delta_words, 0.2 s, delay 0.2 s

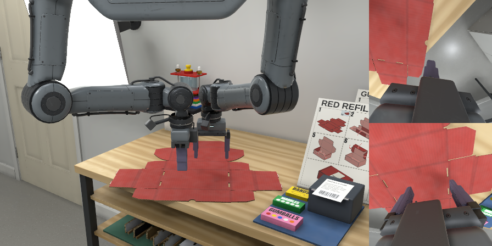R 81 507 1246, 0 100 0, 100 0 -9, 94. L -16 462 1048, 0 100 0, -9 0 -100, 0. Base. Camera 588, -1 30 95, 100 2 0

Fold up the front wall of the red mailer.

R down 56 away 1 tipaway 0 L right 0 B500500500
